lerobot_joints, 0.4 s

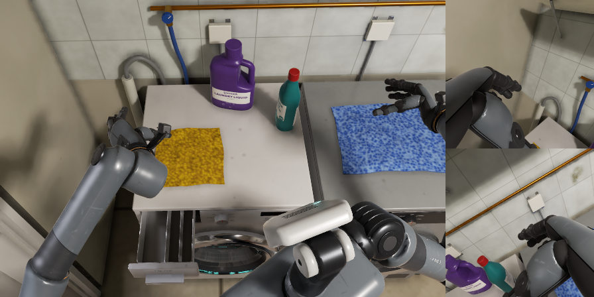R joints -36 36 89 126 -91 81 -116, 282 -508 401, 78 40 -48, 40 -91 -11, 96, tips 17 -13 122, 29 106 124, 6 107 125, -18 107 121. L joints 66 62 -27 121 -127 81 -72, 549 39 430, 45 -63 -63, -86 -49 -12, 96, tips 17 13 122, 29 -106 124, 6 -107 125, -18 -107 121. Torso joints 686. Camera -17 211 1156, 46 -32 -83, -59 -81 -1
{"right_j1.pos": -36.5, "right_j2.pos": 35.7, "right_j3.pos": 89.1, "right_j4.pos": 126.4, "right_j5.pos": -90.8, "right_j6.pos": 80.8, "right_j7.pos": -115.6, "right_grip.pos": 100, "right_thumb_x.pos": 16.8, "right_thumb_y.pos": -12.7, "right_thumb_z.pos": 121.9, "right_index_x.pos": 29.1, "right_index_y.pos": 105.9, "right_index_z.pos": 123.5, "right_middle_x.pos": 5.6, "right_middle_y.pos": 107.0, "right_middle_z.pos": 124.6, "right_ring_x.pos": -18.0, "right_ring_y.pos": 106.8, "right_ring_z.pos": 121.1, "left_j1.pos": 65.5, "left_j2.pos": 62.4, "left_j3.pos": -26.5, "left_j4.pos": 121.5, "left_j5.pos": -127.2, "left_j6.pos": 81.1, "left_j7.pos": -72.4, "left_grip.pos": 100, "left_thumb_x.pos": 16.8, "left_thumb_y.pos": 12.6, "left_thumb_z.pos": 122.0, "left_index_x.pos": 29.1, "left_index_y.pos": -105.9, "left_index_z.pos": 123.5, "left_middle_x.pos": 5.6, "left_middle_y.pos": -106.9, "left_middle_z.pos": 124.6, "left_ring_x.pos": -18.0, "left_ring_y.pos": -107.0, "left_ring_z.pos": 121.0, "t1.pos": 686.3}

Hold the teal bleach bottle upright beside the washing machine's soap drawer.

{"right_j1.pos": -33.2, "right_j2.pos": 35.8, "right_j3.pos": 81.5, "right_j4.pos": 122.9, "right_j5.pos": -82.6, "right_j6.pos": 82.7, "right_j7.pos": -112.8, "right_grip.pos": 100, "right_thumb_x.pos": 16.8, "right_thumb_y.pos": -12.7, "right_thumb_z.pos": 121.9, "right_index_x.pos": 29.1, "right_index_y.pos": 105.9, "right_index_z.pos": 123.5, "right_middle_x.pos": 5.6, "right_middle_y.pos": 107.0, "right_middle_z.pos": 124.6, "right_ring_x.pos": -18.0, "right_ring_y.pos": 106.8, "right_ring_z.pos": 121.1, "left_j1.pos": 65.6, "left_j2.pos": 62.4, "left_j3.pos": -26.6, "left_j4.pos": 121.4, "left_j5.pos": -127.3, "left_j6.pos": 81.1, "left_j7.pos": -72.4, "left_grip.pos": 100, "left_thumb_x.pos": 16.8, "left_thumb_y.pos": 12.6, "left_thumb_z.pos": 122.0, "left_index_x.pos": 29.1, "left_index_y.pos": -105.9, "left_index_z.pos": 123.5, "left_middle_x.pos": 5.6, "left_middle_y.pos": -106.9, "left_middle_z.pos": 124.6, "left_ring_x.pos": -18.0, "left_ring_y.pos": -107.0, "left_ring_z.pos": 121.0, "t1.pos": 686.3}
